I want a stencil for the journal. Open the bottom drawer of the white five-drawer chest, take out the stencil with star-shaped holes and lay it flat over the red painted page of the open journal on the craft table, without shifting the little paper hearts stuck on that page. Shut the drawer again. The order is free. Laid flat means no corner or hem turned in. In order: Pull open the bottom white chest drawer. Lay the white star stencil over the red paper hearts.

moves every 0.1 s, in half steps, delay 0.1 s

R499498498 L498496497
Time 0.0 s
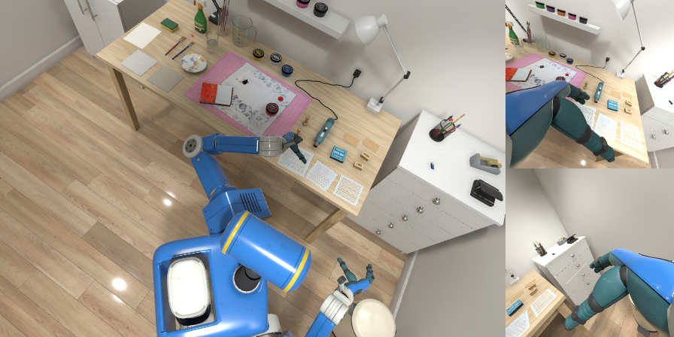C562 R633776298515547587598504480096t515488623i521606624m504606625e577815211 L581747403577562486502475403096t515512623i521394624m504394625e479760402

E492501
E470503
E438505
R498496497 E404508
E376510
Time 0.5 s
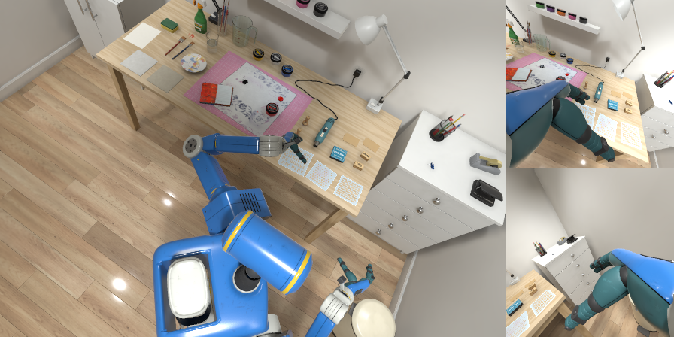C562 R633776298515547587598504480096t515488623i521606624m504606625e577815211 L581747403577562486502475403096t515512623i521394624m504394625e479760403

E357512
E350512
E355512
E371511
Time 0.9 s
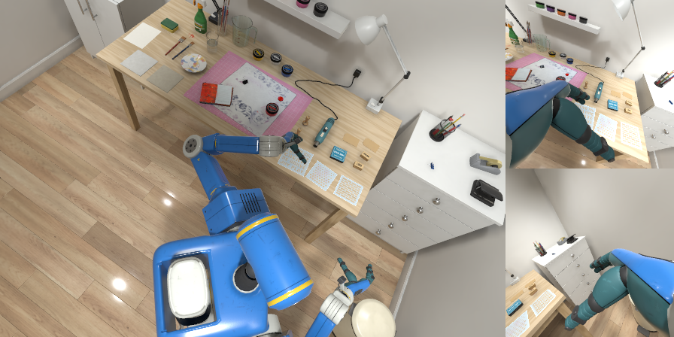C562 R633775298515547587598504480096t515488623i521606624m504606625e577815211 L581747403577562486502475403096t515512623i521394624m504394625e479760403

E399509
R498498498 E435505
hold
hold
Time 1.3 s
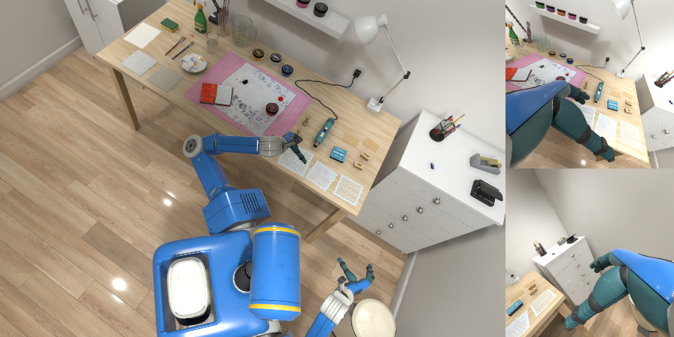C562 R633775298515547587598504480096t515488623i521606624m504606625e577815211 L581747403577562486502475403096t515512623i521394624m504394625e479760403

hold
hold
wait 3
L500500498
L500510500501500504500
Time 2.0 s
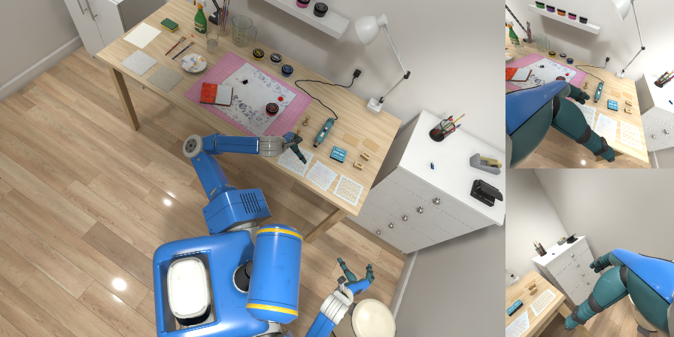C562 R633776298515547587598504480096t515488623i521606624m504606625e577815211 L581747403577562486502475403096t515512623i521394624m504394625e479760403

L501526504501498508500
L501544510500498514500
L502564512501498520500
L500582514502498526500e502500500
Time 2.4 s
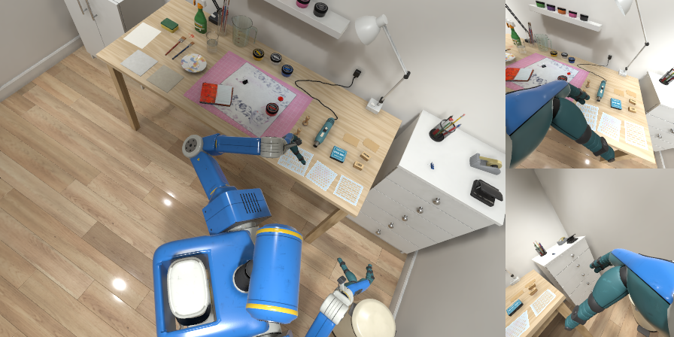C562 R633776298515547587598504480096t515488623i521606624m504606625e577815211 L581754404573567486505475403096t515512623i521394624m504394625e478759402

L494600513502496530500e500502498
L486616512503496536500e498500498
L473632510504498540500e493496495
L460642506504500544500e491496495
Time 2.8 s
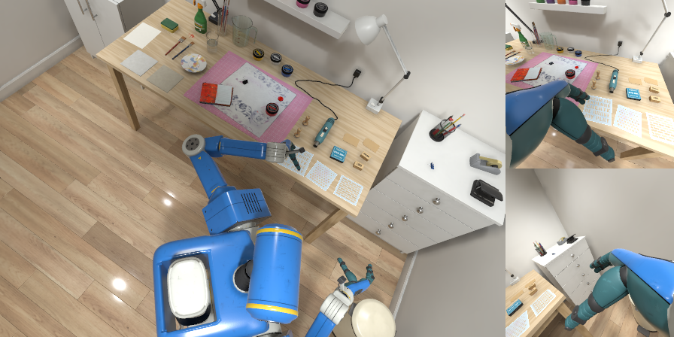C562 R633775298515547587598504480096t515488623i521606624m504606625e577815211 L580773407559580488511478403096t515512623i521394624m504394625e478760402

L446650501505502548500e489496495
L428654494505504552500e489496495
L411652486505506552500e487496494
L396646478503508552500e485498492
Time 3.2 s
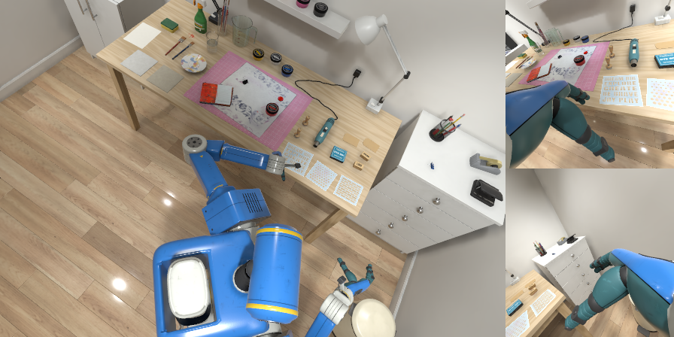C562 R633776298515547587598504480096t515488623i521606624m504606625e577814211 L569804408531595491516485402096t515512623i521394624m504394625e476759401

L385634472503512550500
L374622465503514550500
L369608462503516548500
L365592458500516546500e485492492
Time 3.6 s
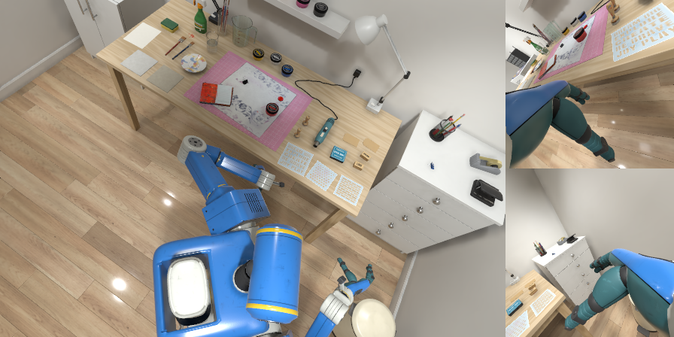C562 R633776298515547587598504480096t515488623i521606624m504606625e577815211 L542835403491599493511494401096t515512623i521394624m504394625e471758398

L369574456498516543500e487492492
L377558457497516537500e487490492
L387544457496516533500e487492492
L402532463498514529500e487494494
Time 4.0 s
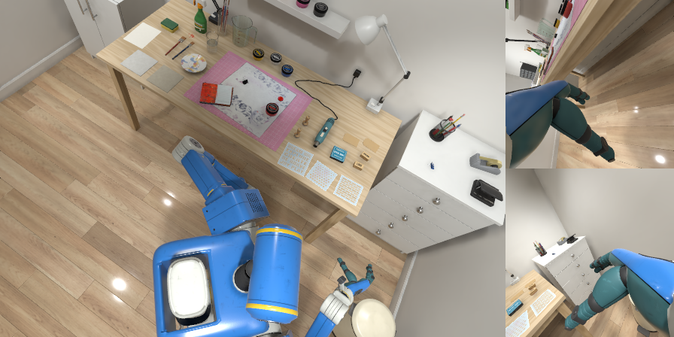C562 R633775298515547587598504480096t515488623i521606624m504606625e577815211 L519848395466594494503495400096t515512623i521394624m504394625e469757397

L421520469497510523500e494494497
L440512476496508517500
L457506482497506510500
L476502489499504506500
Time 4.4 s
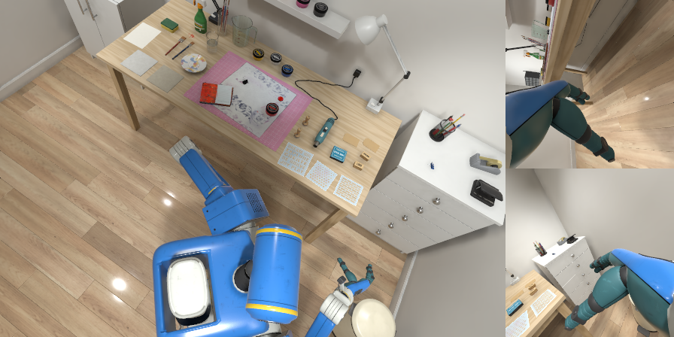C562 R633775298515547587598504480096t515488623i521606624m504606625e577815211 L502853389451587496495493400096t515512623i521394624m504394625e467755396

hold
hold
hold
hold
hold
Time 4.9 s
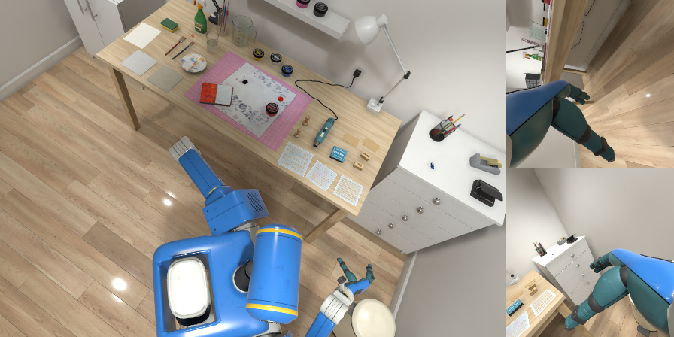C562 R633776298515547587598504480096t515488623i521606624m504606625e577815211 L499854388449586496494492401096t515512623i521394624m504394625e466755396

L500496498
L499494496
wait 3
R501500496
R519508489498506500500
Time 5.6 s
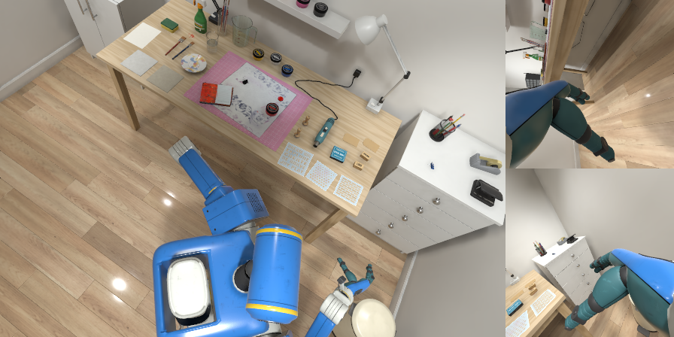C562 R633776298515547587598504480096t515488623i521606624m504606625e577815211 L499853388449586496494492401096t515512623i521394624m504394625e466755396

R551526473496514503500
R588548449492524503500
R620574419488534504500
R642596385484544504500e481504478
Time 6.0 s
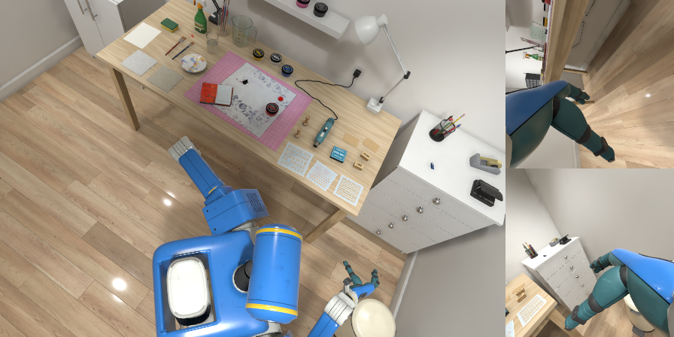C562 R645783292524551583595505469096t515488623i521606624m504606625e575815207 L499853388449586496494492401096t515512623i521394624m504394625e466755396

R647618352479548507500e477506479
R641634321475550510500e474504475
R620642300471550510500e474502471
R594644287469548510500e474502471
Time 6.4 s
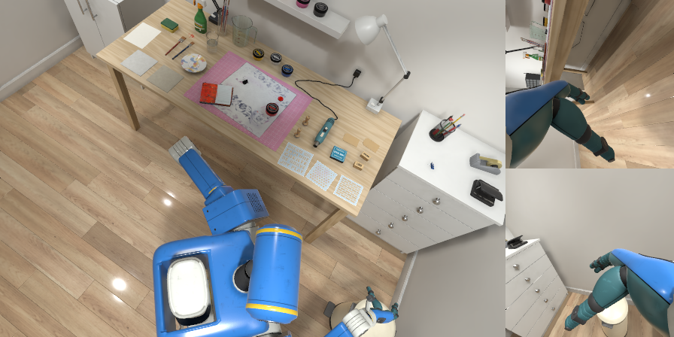C562 R671803266542562567583504444096t515488623i521606624m504606625e572815204 L499853388449586496494492401096t515512623i521394624m504394625e466755396

R564636289471542510500e474502475
R534618309473536510500e477502479
R514596341477528509500e481500482
R502566387483520508500e488500488
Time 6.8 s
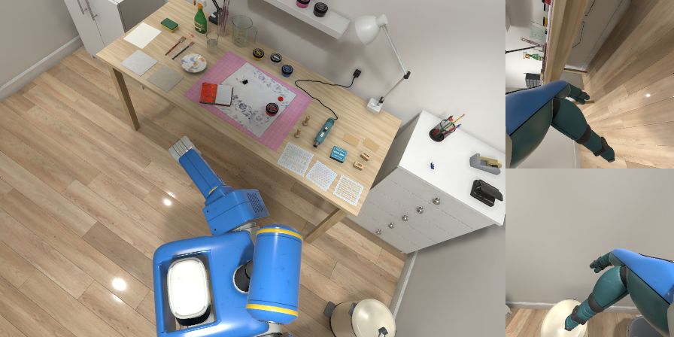C562 R686831225552576540564496423096t515488623i521606624m504606625e567815198 L499853388449586496494492401096t515512623i521394624m504394625e466755396

R499536436491512505500e493500495 L498498500
R498512474e498502500
hold
R498496500
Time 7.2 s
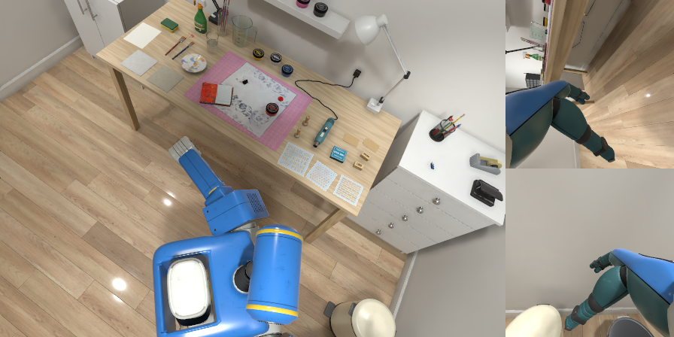C562 R686841209552580529557493418096t515488623i521606624m504606625e566815196 L499853388449586496494492401096t515512623i521394624m504394625e466755396

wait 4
R498496498
hold
R498496498
hold
hold
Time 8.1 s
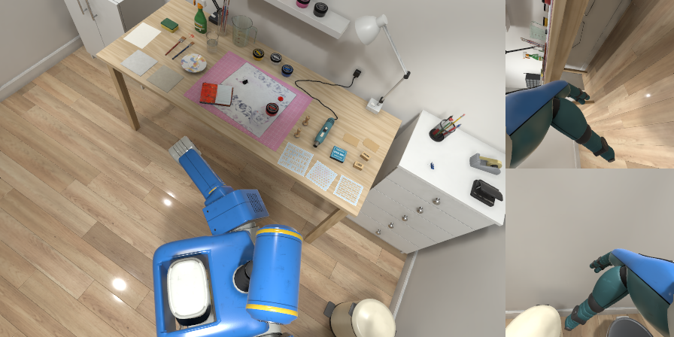C562 R686840209552580529557493418096t515488623i521606624m504606625e566815197 L499853388449586496494492401096t515512623i521394624m504394625e466755396

hold
B503500503
B511501509
B521502518
B531504526
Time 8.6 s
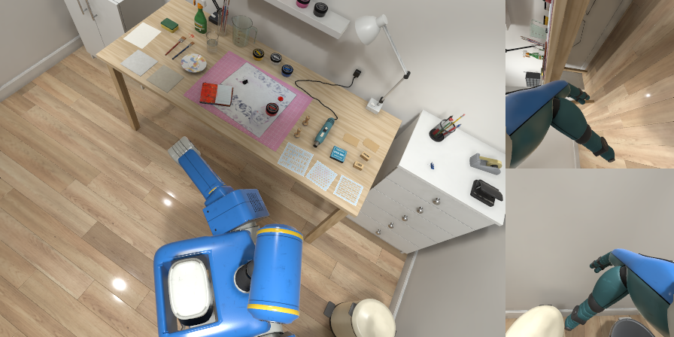C562 R689840213552580530558493419096t515488623i521606624m504606625e568815198 L499853388449586495496492400096t515512623i521394624m504394625e467755396

B540505534
B549506541
B556507547
B562508553
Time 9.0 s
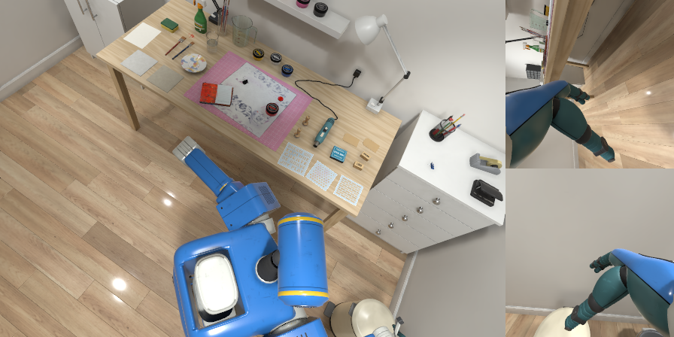C562 R712840238548580535566493426096t515488623i521606624m504606625e591815209 L504853393450586490506492401096t515512623i521394624m504394625e471755396

B565509556
B568510558
B570510560
B570510560
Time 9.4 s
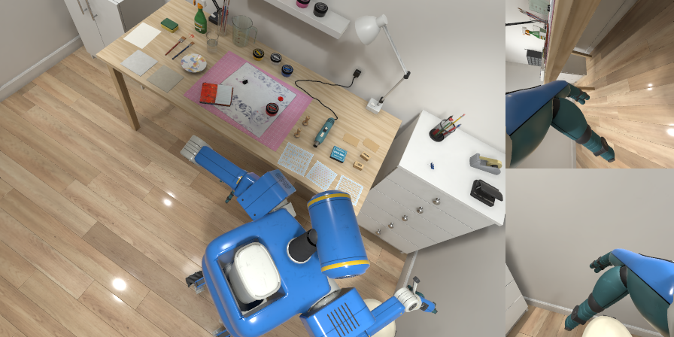C562 R742841283541580543578493438096t515488623i521606624m504606625e626815233 L511853400452586482523492403096t515512623i521394624m504394625e477755398

B567509557
B563509554
B559508550
B552507544
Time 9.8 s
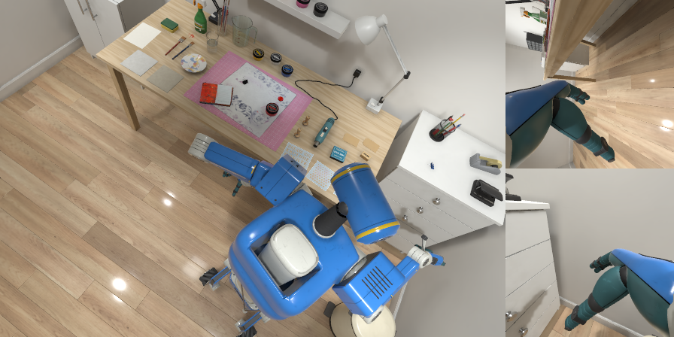C562 R764841331534581549587493451096t515488623i521606624m504606625e658815263 L517853409455586474539492408096t515512623i521394624m504394625e484755401

B545506538
B535504531
B526503523
B516502514
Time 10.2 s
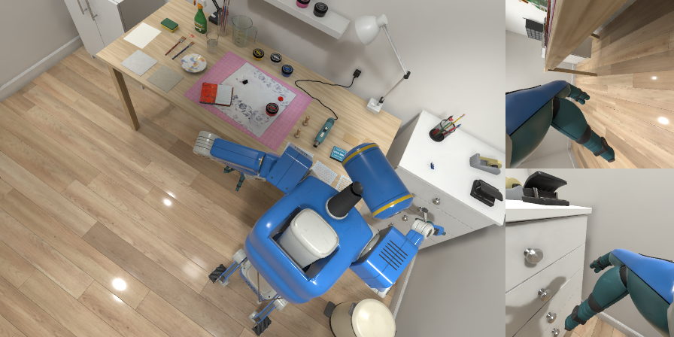C562 R773841364528581552592493461096t515488623i521606624m504606625e677815287 L519853415459586469548492413096t515512623i521394624m504394625e487755404

hold
hold
hold
hold
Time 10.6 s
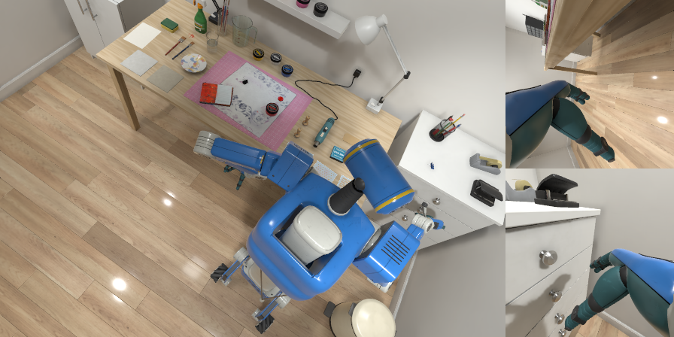C562 R774840369528580553592493462096t515488623i521606624m504606625e680815292 L519853416459586469549492413096t515512623i521394624m504394625e488755405

hold
hold
hold
hold
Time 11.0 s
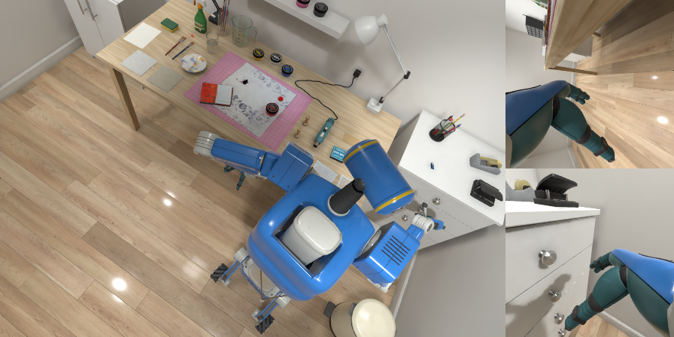C562 R774841369528580553592493462096t515488623i521606624m504606625e680815292 L519853416459586469549492413096t515512623i521394624m504394625e488755405

R499498497 L499500497
R501504498e500506500 L501504498e500506500
R501512498e500514500 L500512500e500514500
R498520499e500522500 L498518499e500520500
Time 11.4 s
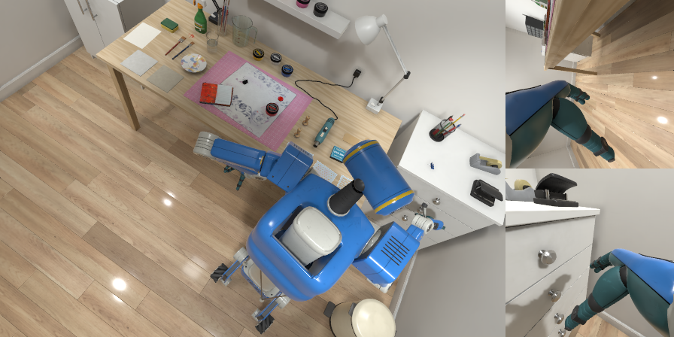C562 R774841369528580553592493462096t515488623i521606624m504606625e680816292 L519854416459586469549492413096t515512623i521394624m504394625e488756405

R498524499e500530500 L498524499e500526500
R498532499e500536500 L499532497e500534500
R501538498e500542500 L501540498e500542500
R501544498e500544500 L501546498e500548500
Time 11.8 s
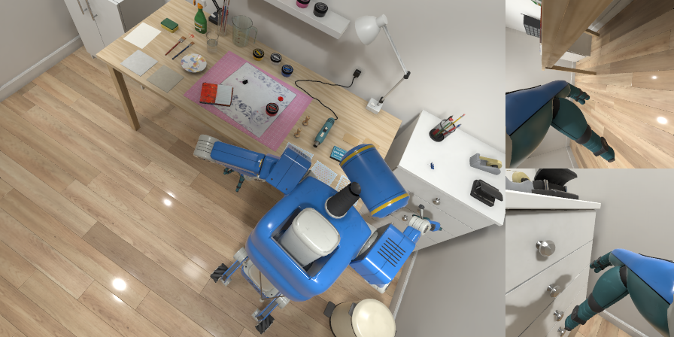C562 R774847369528580553592493462096t515488623i521606624m504606625e680821292 L519860416459586469549492413096t515512623i521394624m504394625e488761405

R501552498e497546501 L500552500e501554498
R498552499e497546501 L498550499e501552498
R498548499e497546501 L498546499e499548497
R498542499e500546500 L501542498e500546500
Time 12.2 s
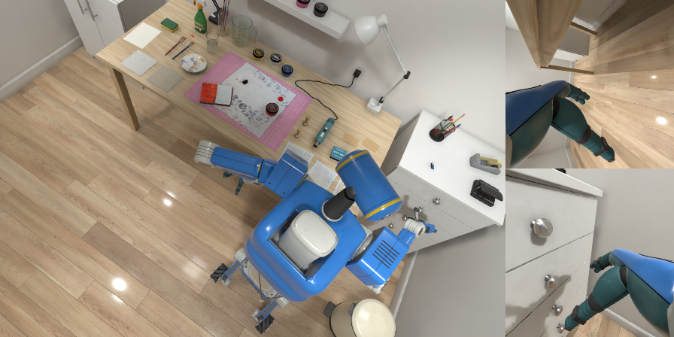C562 R774858369528580553592493462096t515488623i521606624m504606625e680830293 L519871416459586469549492413096t515512623i521394624m504394625e488771404

R501544498e500546500 L501544498e500548500
R501544498e500546500 L501544498e500548500
R501544498e500546500 L498544499e500546500
R498544499e500546500 L500544500e500546500
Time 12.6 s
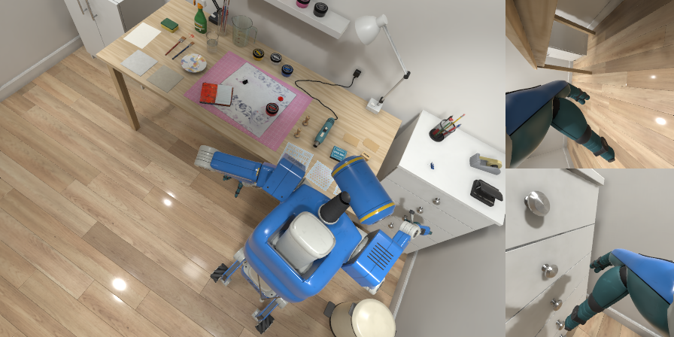C562 R774867369528580553592493462096t515488623i521606624m504606625e680839293 L519880416459586469549492413096t515512623i521394624m504394625e488780404

R498542499e500546500 L500542500e500544500
R499542497e500546500 L501544498e500546500
R501540498e500546500 L499542497e500544500
R501544498e500546500 L499544497e500546500
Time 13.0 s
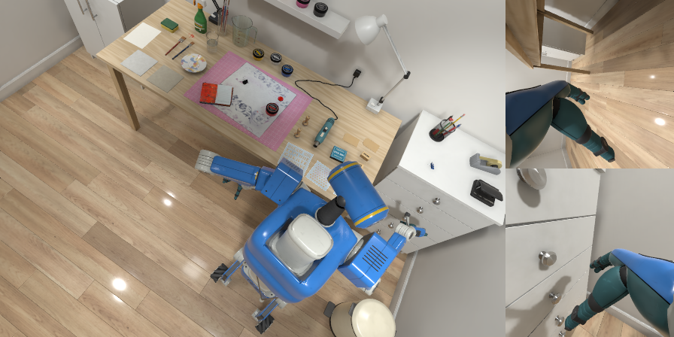C562 R774876369528580553592493462096t515488623i521606624m504606625e680848293 L519889416459586469549492413096t515512623i521394624m504394625e488789404

R500542500e500546500 L500542500e500544500
R498542499e500546500 L500542500e500544500
R498544499e500546500 L500544500e500546500
R500544500e500546500 L499544497e500546500
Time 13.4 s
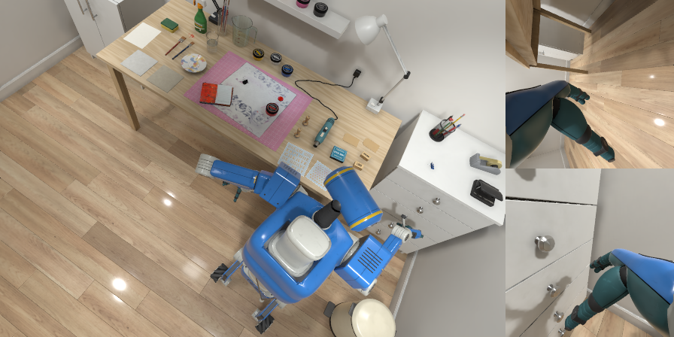C562 R774885369528580553592493462096t515488623i521606624m504606625e680858293 L519898416459586469549492413096t515512623i521394624m504394625e488799404

R501544498e500546500 L499544497e500546500
R501544498e500546500 L500544500e500546500
R499544497e501546498 L500544500e500546500
R498542499e501546498 L500542500e500546500
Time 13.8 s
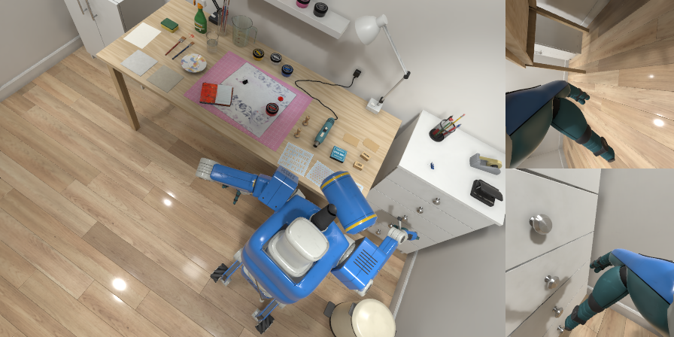C562 R774894369528580553592493462096t515488623i521606624m504606625e680867293 L519907416459586469549492413096t515512623i521394624m504394625e488808404

R500542500e500546500 L499544497e500546500
R500544500e500546500 L499544497e500546500
R500544500e500546500 L500546500e500548500
R499542497e500546500 L500542500e500544500
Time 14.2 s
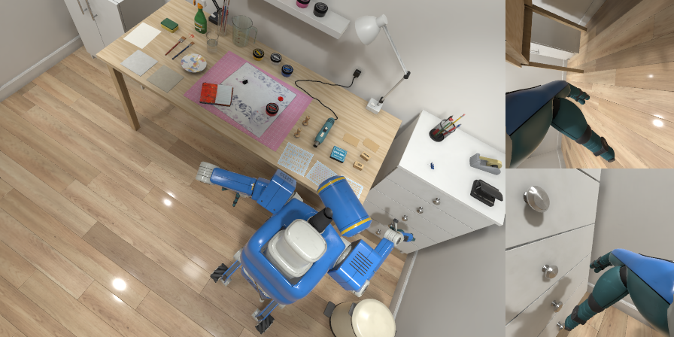C562 R774904369528580553592493462096t515488623i521606624m504606625e680876293 L519916416459586469549492413096t515512623i521394624m504394625e488817404

R499542497e500546500 L500542500e500546500
R500544500e500546500 L501544498e500546500
R500546500e500546500 L501546498e500548500
R500544500e500546500 L498544499e500546500
